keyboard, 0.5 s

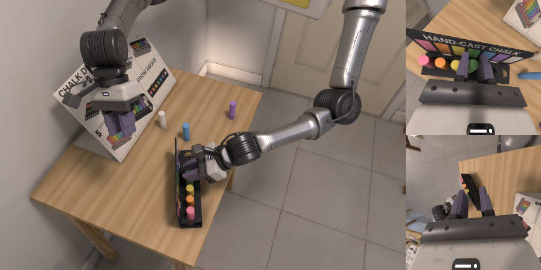R -180 537 417, 10 85 -52, -91 28 29, 26. L -39 757 433, -83 56 -7, -8 1 100, 20. Base. Camera 867, 0 80 60, 100 0 0

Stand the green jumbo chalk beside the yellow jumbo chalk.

L> f22 z15
